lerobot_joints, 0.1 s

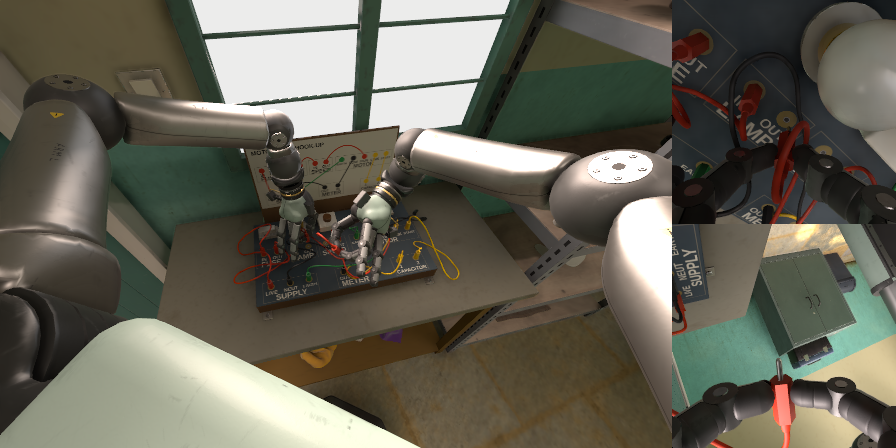R joints 95 -8 -119 58 -55 82 -56, 414 142 214, -81 36 -46, -53 -78 33, 9, tips 0 -15 129, 23 96 134, 0 11 131, -23 95 136. L joints 99 51 -117 99 -65 11 -55, 513 278 95, -6 -17 -98, 97 -23 -2, 5, tips 0 13 144, 23 -78 145, 0 -10 146, -23 -78 145. Torso joints 782. Base. Head 22 50. Camera 128 32 684, 59 24 -77, 38 -93 0
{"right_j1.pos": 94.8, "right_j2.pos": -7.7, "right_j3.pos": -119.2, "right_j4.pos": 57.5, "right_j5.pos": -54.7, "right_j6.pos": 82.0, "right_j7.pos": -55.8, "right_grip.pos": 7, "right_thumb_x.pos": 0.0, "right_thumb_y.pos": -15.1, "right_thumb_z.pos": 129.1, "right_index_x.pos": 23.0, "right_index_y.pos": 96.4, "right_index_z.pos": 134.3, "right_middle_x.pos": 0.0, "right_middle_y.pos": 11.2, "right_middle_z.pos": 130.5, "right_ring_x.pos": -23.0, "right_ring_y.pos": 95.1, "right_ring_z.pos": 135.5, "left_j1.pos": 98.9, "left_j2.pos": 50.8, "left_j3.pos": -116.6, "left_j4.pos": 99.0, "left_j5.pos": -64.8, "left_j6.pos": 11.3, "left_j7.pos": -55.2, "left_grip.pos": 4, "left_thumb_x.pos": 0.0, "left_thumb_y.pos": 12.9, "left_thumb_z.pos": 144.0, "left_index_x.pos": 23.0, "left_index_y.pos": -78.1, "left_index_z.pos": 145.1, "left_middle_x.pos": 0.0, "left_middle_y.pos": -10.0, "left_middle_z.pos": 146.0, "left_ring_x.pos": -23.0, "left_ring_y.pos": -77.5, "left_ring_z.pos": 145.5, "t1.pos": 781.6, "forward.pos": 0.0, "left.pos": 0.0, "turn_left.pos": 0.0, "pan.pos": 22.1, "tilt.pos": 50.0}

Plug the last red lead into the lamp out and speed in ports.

{"right_j1.pos": 94.9, "right_j2.pos": -7.5, "right_j3.pos": -119.2, "right_j4.pos": 57.7, "right_j5.pos": -54.7, "right_j6.pos": 81.9, "right_j7.pos": -55.9, "right_grip.pos": 0, "right_thumb_x.pos": 0.0, "right_thumb_y.pos": -11.6, "right_thumb_z.pos": 127.5, "right_index_x.pos": 23.0, "right_index_y.pos": 96.0, "right_index_z.pos": 134.7, "right_middle_x.pos": 0.0, "right_middle_y.pos": 5.8, "right_middle_z.pos": 128.0, "right_ring_x.pos": -23.0, "right_ring_y.pos": 98.8, "right_ring_z.pos": 132.3, "left_j1.pos": 98.9, "left_j2.pos": 50.6, "left_j3.pos": -116.5, "left_j4.pos": 99.1, "left_j5.pos": -64.8, "left_j6.pos": 11.3, "left_j7.pos": -55.0, "left_grip.pos": 0, "left_thumb_x.pos": 0.0, "left_thumb_y.pos": -13.4, "left_thumb_z.pos": 129.1, "left_index_x.pos": 23.0, "left_index_y.pos": -78.0, "left_index_z.pos": 145.2, "left_middle_x.pos": 0.0, "left_middle_y.pos": 29.1, "left_middle_z.pos": 119.1, "left_ring_x.pos": -23.0, "left_ring_y.pos": -77.5, "left_ring_z.pos": 145.5, "t1.pos": 781.6, "forward.pos": -0.1, "left.pos": 0.0, "turn_left.pos": 0.0, "pan.pos": 22.1, "tilt.pos": 50.0}
